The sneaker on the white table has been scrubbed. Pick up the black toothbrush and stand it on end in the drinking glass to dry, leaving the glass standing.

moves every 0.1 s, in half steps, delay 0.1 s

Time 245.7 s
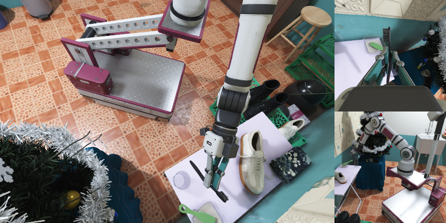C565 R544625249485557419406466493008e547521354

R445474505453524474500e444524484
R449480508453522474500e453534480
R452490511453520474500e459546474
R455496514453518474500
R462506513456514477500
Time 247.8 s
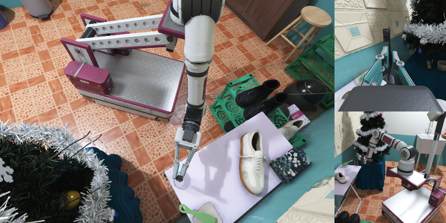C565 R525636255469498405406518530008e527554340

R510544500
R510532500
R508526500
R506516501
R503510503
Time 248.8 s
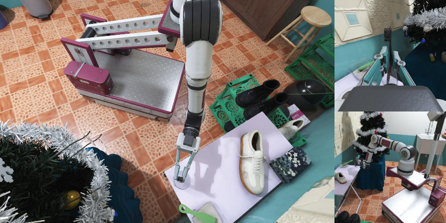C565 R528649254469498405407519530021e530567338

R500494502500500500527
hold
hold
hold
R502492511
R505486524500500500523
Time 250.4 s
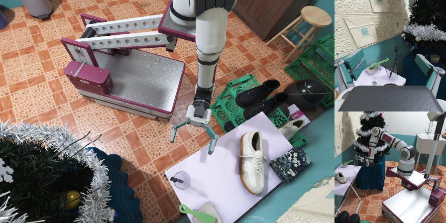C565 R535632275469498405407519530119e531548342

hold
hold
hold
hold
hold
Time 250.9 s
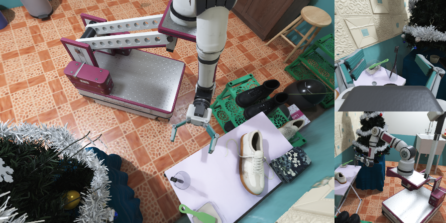C565 R535631276469498405407519531119e532547342

hold
hold
hold
hold
hold
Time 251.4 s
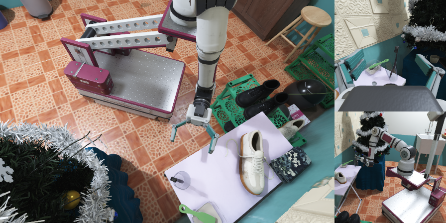C565 R535631276469498405407519531119e532547342

done
